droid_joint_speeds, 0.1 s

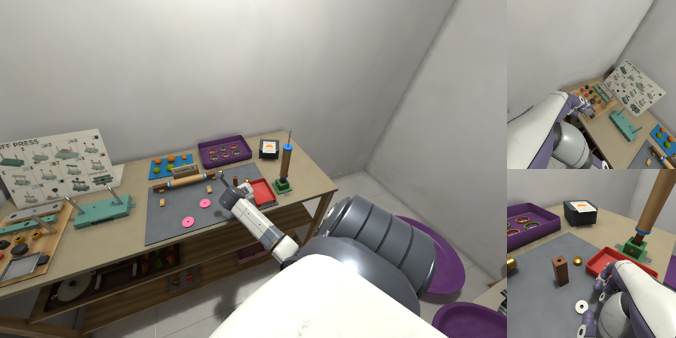R joints 4 12 4 94 -28 -76 106, 530 -439 48, 50 -6 -87, -13 -99 0, 20, tips 16 23 106, 17 71 107, 6 44 74, -10 40 66, -22 39 60. L joints 33 52 4 123 61 -88 90, 540 297 467, 39 -71 -58, -79 -58 18, 96, tips 15 12 123, 21 -106 124, 4 -106 125, -13 -107 122, -28 -104 102. Torso joints 806. Base. Head -49 42. Camera 105 -63 723, 49 -56 -67, -75 -66 0

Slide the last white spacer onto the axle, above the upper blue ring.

[0.09, -0.02, -0.02, -0.24, -0.04, 0.14, 0.07, 0.79, 0.000, 0.000, 0.000, 0.000, 0.000, 0.000, 0.000, 0.000, 0.000, 0.000, 0.000, 0.000, 0.000, 0.000, 0.000, 0.00, 0.00, 0.00, -0.01, 0.00, 0.00, 0.00, 0.00, 0.000, 0.000, 0.000, 0.000, 0.000, 0.000, 0.000, 0.000, 0.000, 0.000, 0.000, 0.000, 0.000, 0.000, 0.000, 0.000, 0.000, 0.000, 0.00, 0.00, 0.00]
